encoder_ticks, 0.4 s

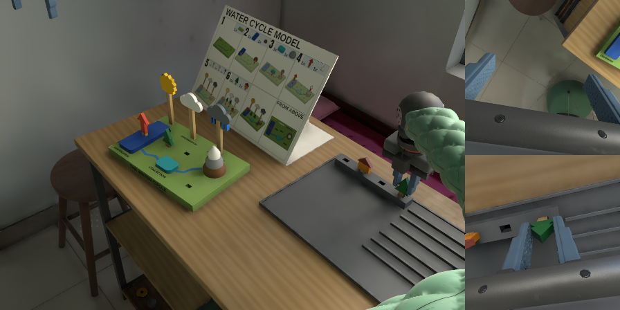R joints 97 41 -112 68 -85 70 -131, 994 -412 60, 13 -6 -99, -38 -92 0, 27. L joints 106 55 -93 76 -84 102 -158, 875 522 336, 0 0 -100, 0 -100 0, 110. Torso joints 560. Camera 123 -431 776, 69 36 -63, 47 -88 0
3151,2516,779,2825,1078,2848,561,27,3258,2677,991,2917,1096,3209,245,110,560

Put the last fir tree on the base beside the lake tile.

3180,2518,769,2837,1091,2863,565,18,3259,2677,991,2917,1096,3210,245,110,559
